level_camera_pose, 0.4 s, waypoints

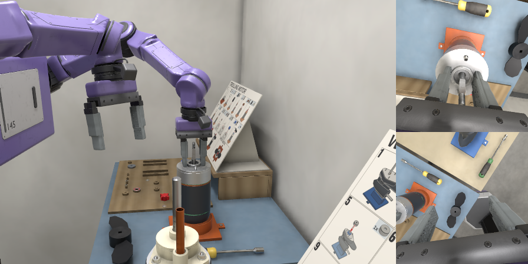R -163 200 686, 13 98 -12, -66 0 -75, 94. L -11 323 888, 0 100 0, -99 0 -15, 40. Base. Camera 535, 0 26 97, 100 0 0
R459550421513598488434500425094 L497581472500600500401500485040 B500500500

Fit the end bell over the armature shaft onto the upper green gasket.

L497581472500600500401500485055
